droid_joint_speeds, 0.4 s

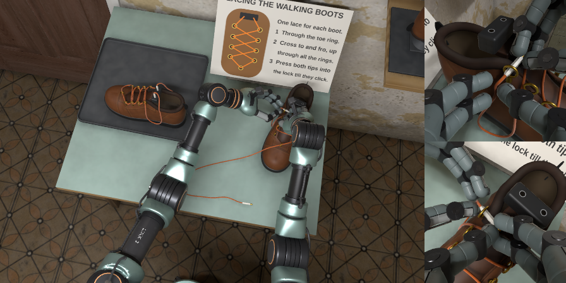R joints 66 -21 54 -3 -84 58, 764 13 896, 55 26 -79, 67 -71 23, 0, tips 0 -5 145, 12 7 147, -12 4 146. L joints 64 1 43 54 -76 27, 781 62 875, 41 -78 -47, -89 -45 -2, 4, tips 0 11 145, 12 -11 146, -12 -11 146. Torso joints 491. Base. Camera 136 6 2144, 33 14 -93, 42 -91 1

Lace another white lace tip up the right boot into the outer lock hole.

[0.00, 0.00, 0.00, 0.00, 0.00, 0.00, 1.00, 0.000, 0.000, 0.000, 0.000, 0.000, 0.000, 0.000, 0.000, 0.000, 0.07, 0.00, -0.11, -0.02, -0.02, -0.08, 0.96, 0.000, 0.000, 0.000, 0.000, 0.000, 0.000, 0.000, 0.000, 0.000, 0.000, 0.000, 0.000, 0.000]
